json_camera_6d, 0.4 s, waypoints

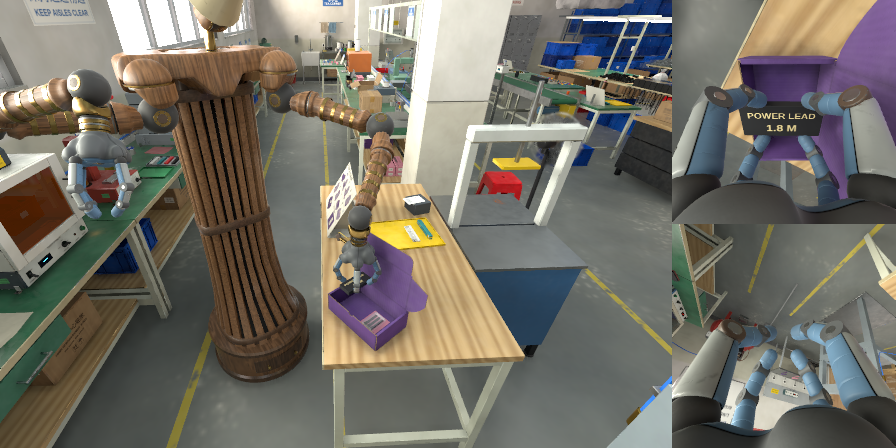R -544 -32 765, 8 99 6, 98 -7 -20, 37, tips 0 -28 179, 28 -1 179, 0 28 178, -28 0 179. L 79 215 1239, -1 84 55, 9 -55 83, 74, tips 0 47 178, 47 1 178, -1 -47 178, -48 -1 178. Base. Camera 1019, 0 -84 -54
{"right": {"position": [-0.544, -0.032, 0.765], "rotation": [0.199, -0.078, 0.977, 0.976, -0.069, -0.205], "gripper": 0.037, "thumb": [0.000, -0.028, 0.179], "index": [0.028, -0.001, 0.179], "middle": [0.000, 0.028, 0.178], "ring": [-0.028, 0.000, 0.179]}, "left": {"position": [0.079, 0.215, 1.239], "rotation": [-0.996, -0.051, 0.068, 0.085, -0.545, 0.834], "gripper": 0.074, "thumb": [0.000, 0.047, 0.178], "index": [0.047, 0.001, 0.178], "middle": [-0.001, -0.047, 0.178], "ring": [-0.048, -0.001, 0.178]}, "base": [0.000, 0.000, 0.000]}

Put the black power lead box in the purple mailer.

{"right": {"position": [-0.544, -0.032, 0.765], "rotation": [0.199, -0.077, 0.977, 0.976, -0.070, -0.204], "gripper": 0.038, "thumb": [0.000, -0.028, 0.179], "index": [0.028, -0.001, 0.179], "middle": [0.000, 0.028, 0.178], "ring": [-0.028, 0.000, 0.179]}, "left": {"position": [0.092, 0.286, 1.278], "rotation": [-0.997, -0.043, 0.064, 0.077, -0.540, 0.838], "gripper": 0.059, "thumb": [0.000, 0.037, 0.174], "index": [0.033, -0.009, 0.173], "middle": [0.008, -0.033, 0.173], "ring": [-0.032, 0.010, 0.172]}, "base": [0.000, 0.000, 0.000]}
